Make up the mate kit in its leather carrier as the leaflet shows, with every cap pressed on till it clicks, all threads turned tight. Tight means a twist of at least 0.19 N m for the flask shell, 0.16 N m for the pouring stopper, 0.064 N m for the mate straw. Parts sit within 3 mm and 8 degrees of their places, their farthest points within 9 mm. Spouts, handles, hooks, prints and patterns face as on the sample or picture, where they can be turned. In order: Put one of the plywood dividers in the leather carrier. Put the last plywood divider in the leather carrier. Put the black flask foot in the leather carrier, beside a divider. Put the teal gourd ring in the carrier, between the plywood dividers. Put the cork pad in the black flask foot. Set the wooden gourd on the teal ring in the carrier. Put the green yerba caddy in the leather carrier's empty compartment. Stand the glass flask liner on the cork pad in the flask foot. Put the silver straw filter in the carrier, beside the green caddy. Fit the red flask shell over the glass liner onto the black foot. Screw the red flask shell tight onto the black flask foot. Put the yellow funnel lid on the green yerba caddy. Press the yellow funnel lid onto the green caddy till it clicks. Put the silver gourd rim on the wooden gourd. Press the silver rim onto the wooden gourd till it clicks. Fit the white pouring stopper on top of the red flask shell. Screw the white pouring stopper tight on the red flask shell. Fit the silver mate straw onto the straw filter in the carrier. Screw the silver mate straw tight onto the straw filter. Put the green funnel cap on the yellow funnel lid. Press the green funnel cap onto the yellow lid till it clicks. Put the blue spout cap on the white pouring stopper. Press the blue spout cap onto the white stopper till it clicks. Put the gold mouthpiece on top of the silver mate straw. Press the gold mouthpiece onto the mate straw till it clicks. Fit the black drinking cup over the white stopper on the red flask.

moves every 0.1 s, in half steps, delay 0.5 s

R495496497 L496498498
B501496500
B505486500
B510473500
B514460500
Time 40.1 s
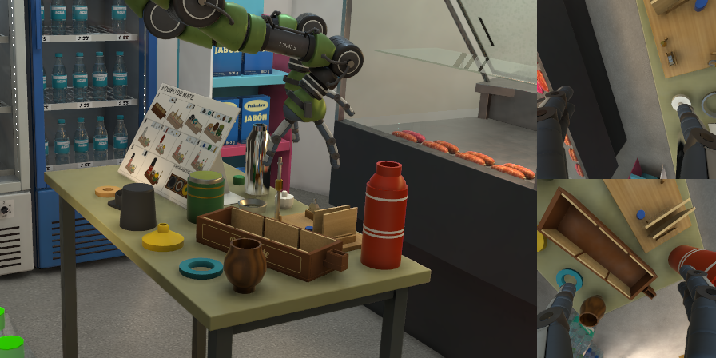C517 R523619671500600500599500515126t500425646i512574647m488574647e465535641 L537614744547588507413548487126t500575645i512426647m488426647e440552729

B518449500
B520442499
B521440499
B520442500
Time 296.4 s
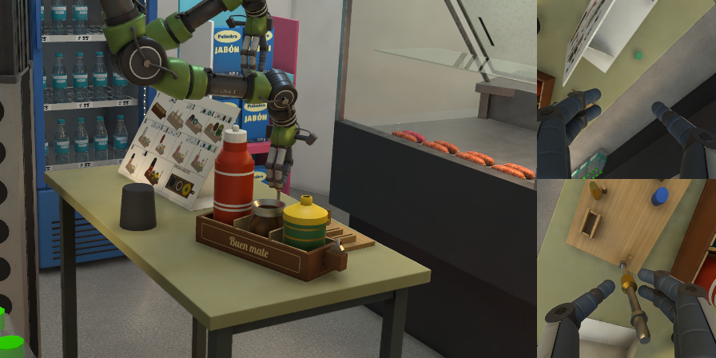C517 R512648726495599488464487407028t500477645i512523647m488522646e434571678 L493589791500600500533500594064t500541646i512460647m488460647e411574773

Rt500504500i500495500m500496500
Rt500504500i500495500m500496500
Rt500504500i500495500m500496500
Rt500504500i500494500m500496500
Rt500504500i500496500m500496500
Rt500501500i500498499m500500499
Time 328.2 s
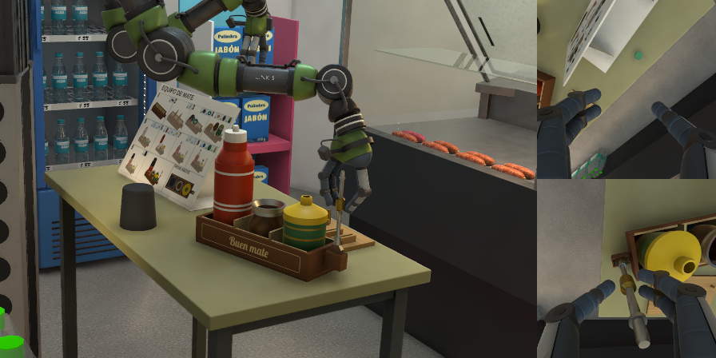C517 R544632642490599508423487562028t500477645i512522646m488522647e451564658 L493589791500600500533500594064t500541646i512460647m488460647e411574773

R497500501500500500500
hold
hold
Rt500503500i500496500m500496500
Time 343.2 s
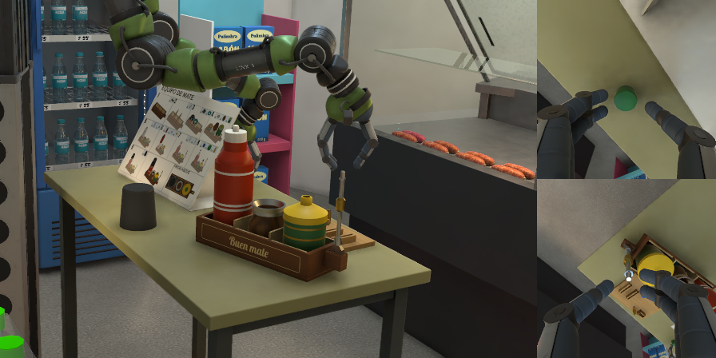C517 R544611641502599511400501501032t500475645i512524646m488524646e442568654 L484664806500600500401500511046t500532646i512469646m488469646e428567783

R493490501500494500500 L496500498t500496500i500504500m500504500
R486480502499486502500 Lt500488500i500512500m500512500
R471474506497476501500 Lt500488500
R455474509496468500500 L498500499t500497499i500502500m500502500
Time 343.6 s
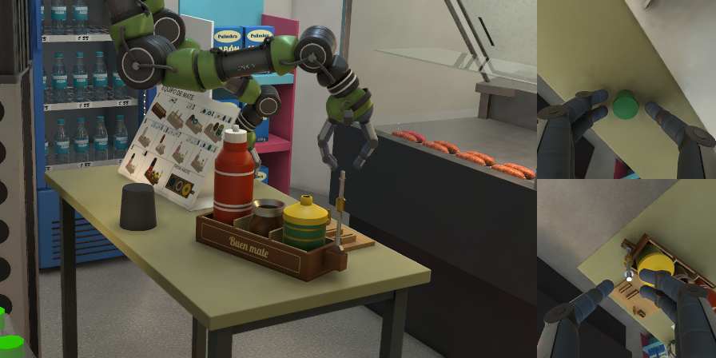C517 R544611641502599511400501501032t500475645i512524646m488524646e442568654 L484669806500600500401500511046t500532646i512469646m488469646e432565784

R442478514494462499500 Lt500494498i500504499m500504499
R433476514494458499500 Lt500490497i500506498m500508498
R428476516494456499500 Lt500490497i500508498m500509498
R426474515494454499500 Lt500491497i500508498m500509497
R426472515494454499500 Lt500491497m500510497
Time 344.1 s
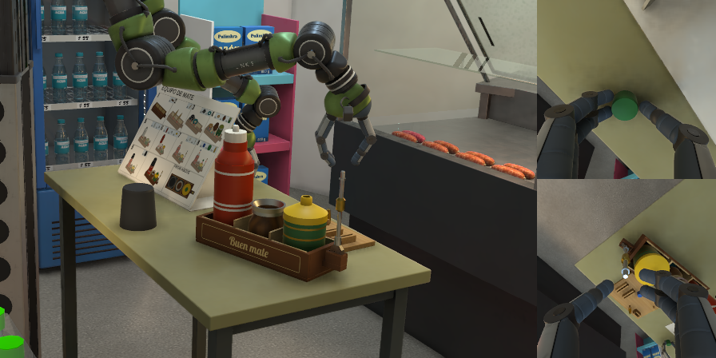C517 R542608641500599510400501494032t500475645i512524646m488524646e441568654 L484669806500600500401500511028t500523646i512478646m488478647e432565784

R426472515494456499500
R433476514494460499500
R446484511496466498500 L497494501
R462496508498474499500 L497480501
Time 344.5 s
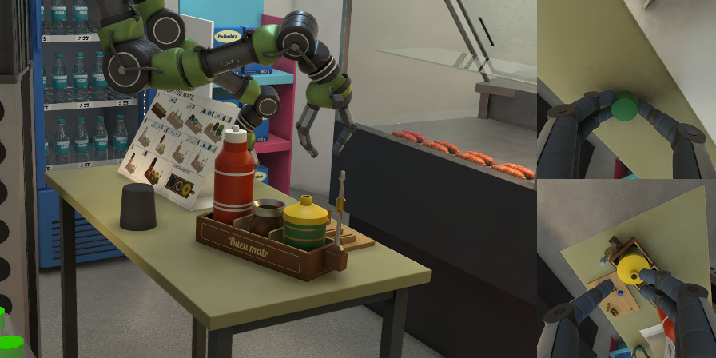C517 R532605643499600506404501471032t500475645i512524646m488524646e434571656 L484670806500600500401500511025t500521645i512479646m488478647e432565784

R476506504498482499500 L502466496500496500500
L520454478500486500500
L544450457500474500500
L566452434500468500500
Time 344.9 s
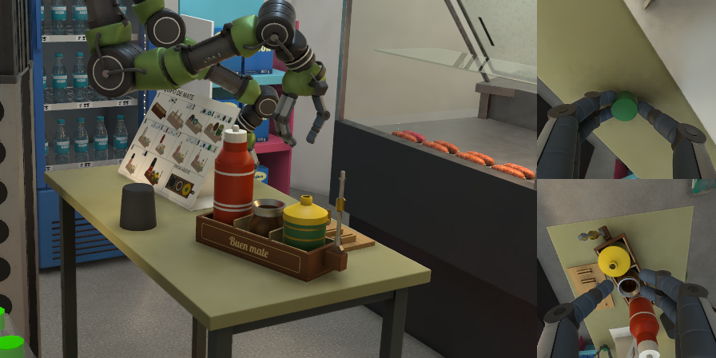C517 R520600646499600502415500447032t500475645i512524646m488524646e427574657 L484670806500600500401500511025t500521645i512479646m488479646e432565784

L579454421500464500500
L584454412498462499500
L584452410498462499500
L581448408498462499500
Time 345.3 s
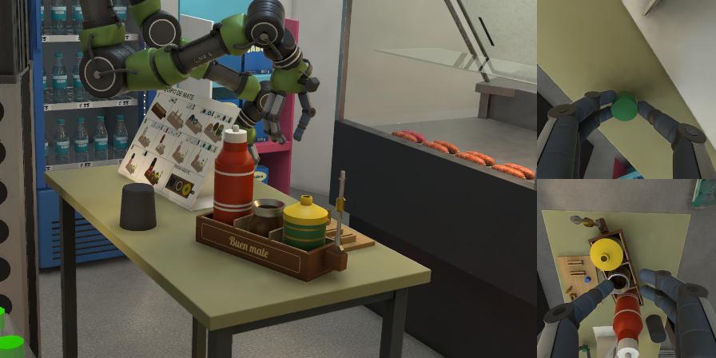C517 R515600647500600500423500437032t500475645i512524646m488524646e423574658 L484665805500600500400500508025t500521645i512479646m488479646e429567783

L578442409498462499500
L573436411498462499500
L570430412498464499500
L566426412497464501500
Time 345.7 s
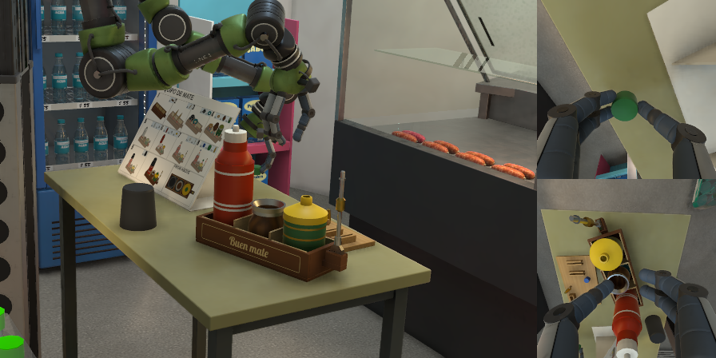C517 R515600646500600500423500436032t500475645i512524646m488524646e423574658 L497657793500600501401500488025t500521645i512479646m488479646e438562781

L563420413497464501500
L558416415500464500500
L552412417500464500500
L550410417498466499500
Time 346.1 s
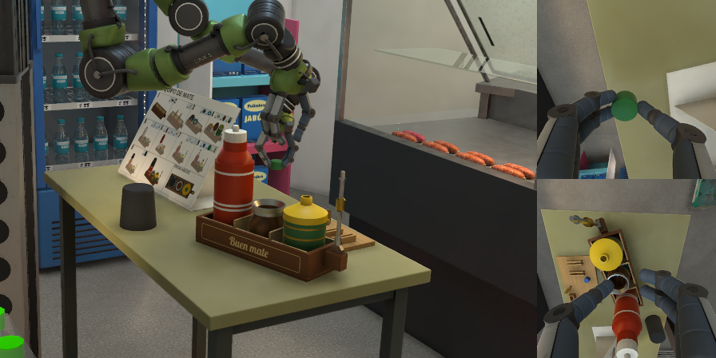C517 R515600646500600500423500437032t500475645i512524646m488524646e423574658 L511648777500600501406501466025t500521645i512479646m488479646e450554777

L546408420498466499500
L541416426498468499500
L534430436500470500500
L523458453498476499500
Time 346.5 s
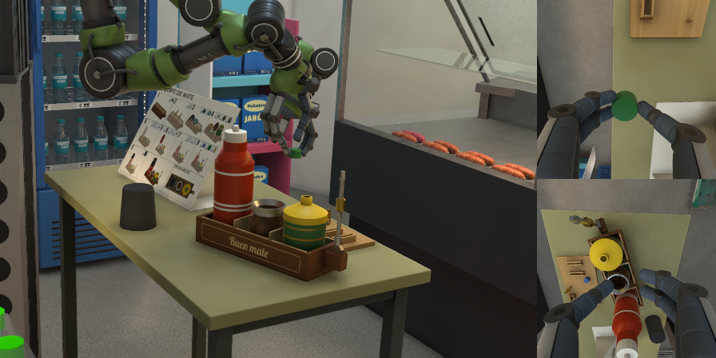C517 R515600646500600500423500437032t500475645i512524646m488524646e423574658 L521637764500600500414500449025t500521645i512479646m488479646e457547772

L512482470498482499500
L504498487
R496498503
hold
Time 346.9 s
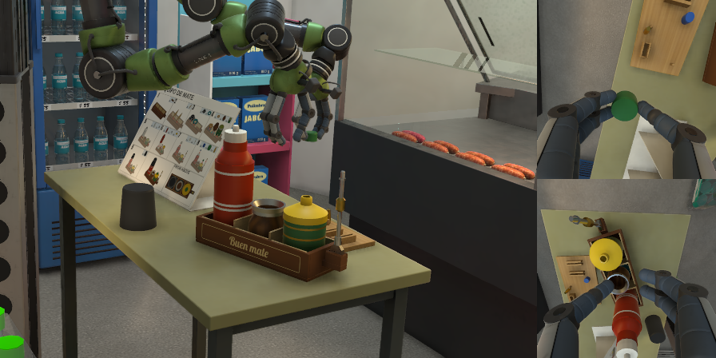C517 R515600646500600500423500437032t500475645i512524646m488524646e423574658 L531620748500600500428500431025t500521645i512479646m488479646e460544767

hold
hold
hold
hold
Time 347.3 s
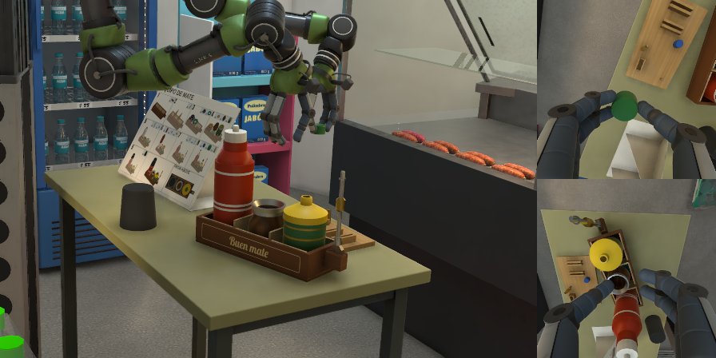C517 R515600646500600500423500437032t500475645i512524646m488524646e423574658 L535615741500600500436500423025t500521645i512479646m488479646e461542764

L495498502
hold
hold
L496496503
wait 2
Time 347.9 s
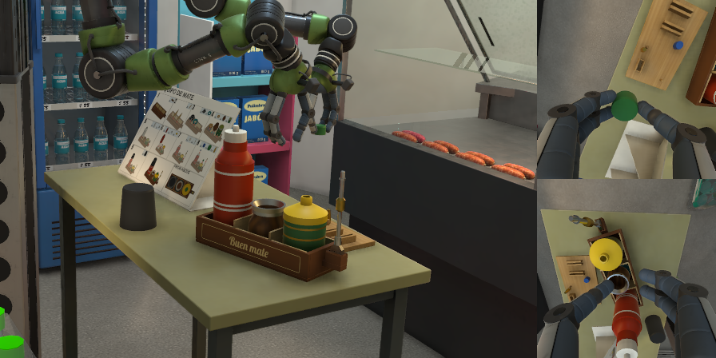C517 R515600646500600500423500437032t500475645i512524646m488524646e423574658 L535616741500600500437500423025t500521645i512479646m488479646e462542764

hold
B500499500
B503493500
B509481500
B516466500
L503500490502500501500 B521455500
L505502485 B524448500
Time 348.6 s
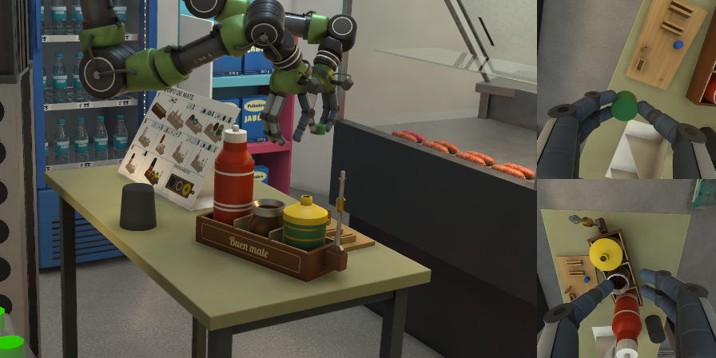C517 R515600646500600500423500437032t500475645i512524646m488524646e423574658 L535616741500600500437500423025t500521645i512479646m488479646e461542765

Lt500492498i500508498 B524447499
B523450499
B519458500
B514469501
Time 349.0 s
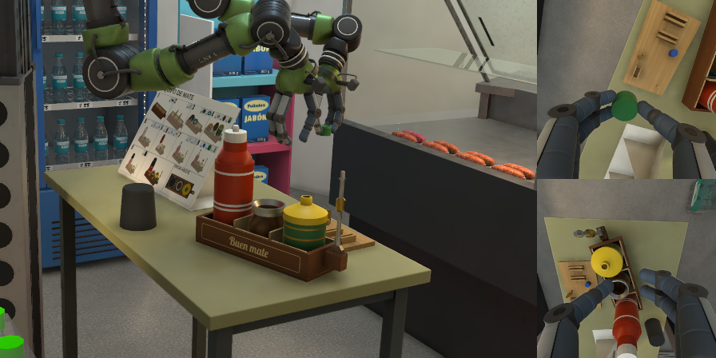C517 R519599640500600500423500436032t500475645i512524646m488524646e427574651 L540615735501600499437500422025t500521645i512479646m488479646e466542758

B507483500
hold
hold
hold
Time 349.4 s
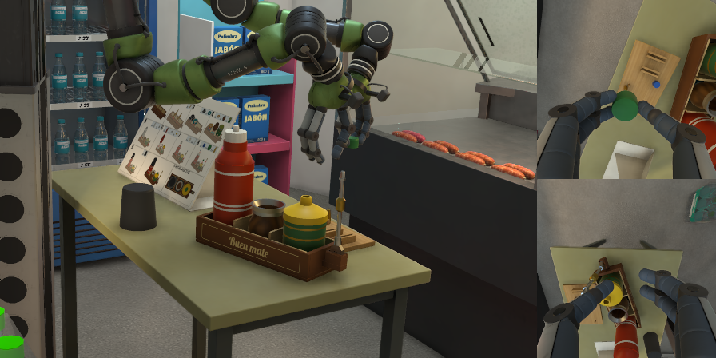C517 R533601618499600501423500437032t500475645i512524646m488524646e440574631 L553616713500600501436500423025t500521645i512480646m488479646e479542738

hold
hold
hold
hold
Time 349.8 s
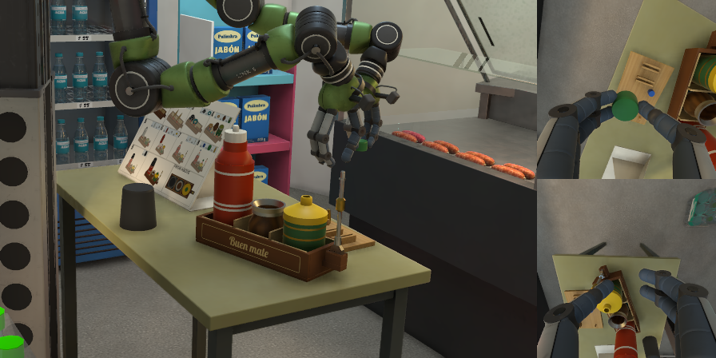C517 R537600612500600501423500437032t500475645i512524646m488524646e445574623 L557616707500600500437500423025t500521645i512480646m488479646e483543730

hold
hold
hold
hold
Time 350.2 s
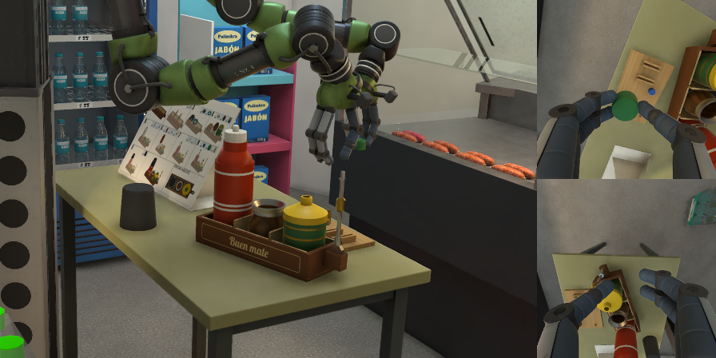C517 R537600612500600500423500437032t500475645i512524646m488524646e445574624 L557616707500600500437500423025t500521645i512480646m488479646e484542730

hold
hold
R497508501e503508499 L497508501e504504500
R497522501e503524499 L496522503e504520500
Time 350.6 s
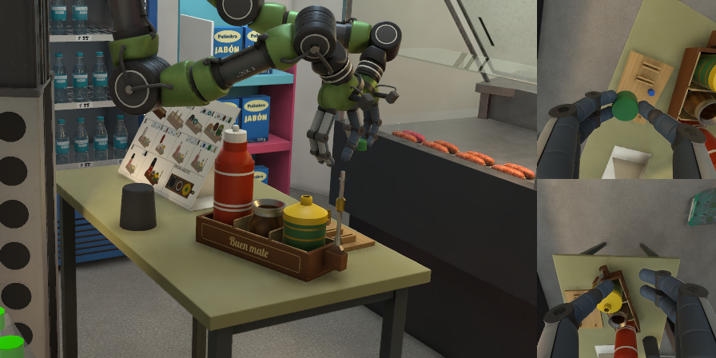C517 R537600612500600500423500437032t500475645i512524646m488524646e445574623 L557616707500600500437500423025t500521645i512480646m488479646e483542730

R496540503e503540499 L495540502e504536500
R496556503e500550500 L495556502e507542499
R497562501e500552500 L497562501e509542500
R497560501e500552500 L497560501e509542500
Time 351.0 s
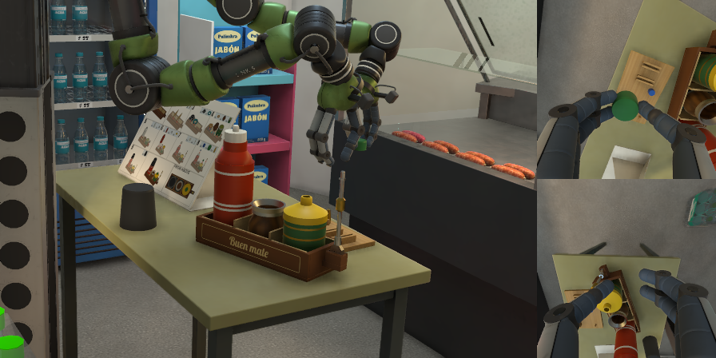C517 R537600612500600500423500437032t500475645i512524646m488524646e445574623 L557616707500600500437500423025t500521645i512480646m488479646e484542730

R497552501e503552499 L497550501e504546500
R497548501e504552500 L496548503e504548500
R497548501e504552500 L496548503e504548500
R497544501e505552498 L496546503e502550501
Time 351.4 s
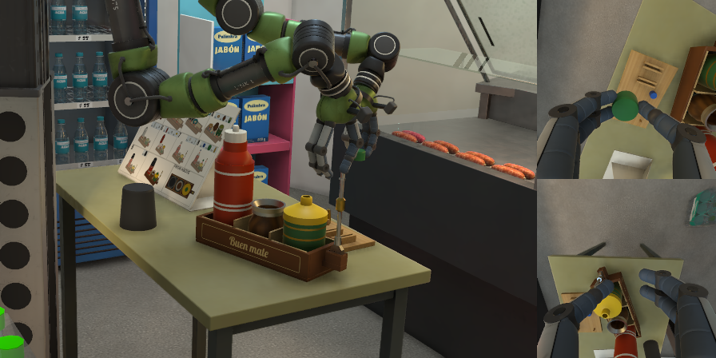C517 R537608612500600500423500437032t500475645i512524646m488524646e445580623 L557623707500600500437500423025t500521645i512480646m488479646e484547730

R499532502e508544497 L497532501e500546500
hold
hold
hold
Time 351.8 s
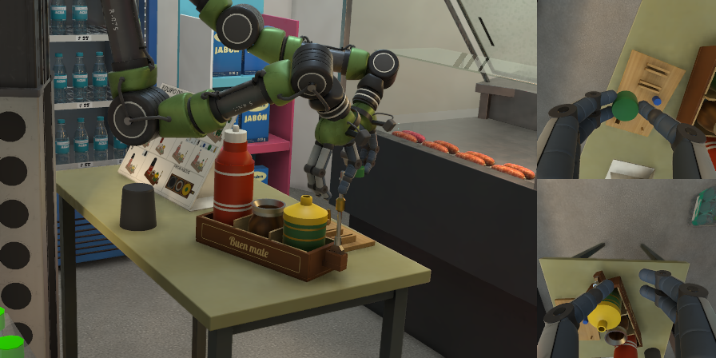C517 R537618612500600500423500437032t500475645i512524646m488524646e444589624 L557633707500600500437500423025t500521645i512480646m488479646e484556730

hold
hold
hold
L495486493
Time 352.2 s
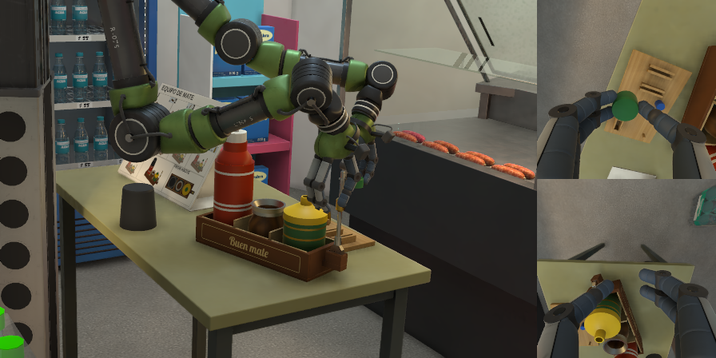C517 R537623612500600500423500437032t500475645i512524646m488524646e445597623 L557638707500600500437500423025t500521645i512480646m488479646e484565730

L490476479500498500500
L478470454
L466474428500496500500
L453480406
L446482396
